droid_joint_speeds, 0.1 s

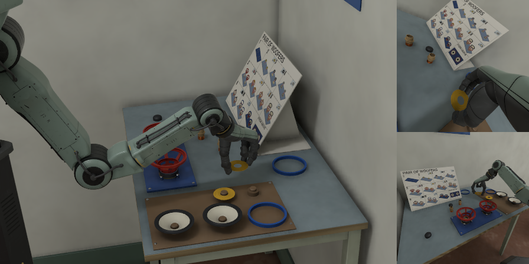R joints 57 21 98 20 -86 -30, 474 -448 58, 1 -1 -100, 92 -39 1, 56, tips 19 18 148, 31 93 150, 8 92 150, -13 50 73. Torso joints 590. Base. Camera -947 -1022 999, 79 39 -48, 42 -91 -5

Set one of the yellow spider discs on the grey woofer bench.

[-0.49, -0.19, 0.17, -0.35, 0.17, 0.57, 0.64, 0.000, 0.000, 0.000, 0.000, 0.000, 0.000, 0.000, 0.000, 0.000, 0.000, 0.000, 0.000, 0.000, 0.000, 0.000, 0.00]
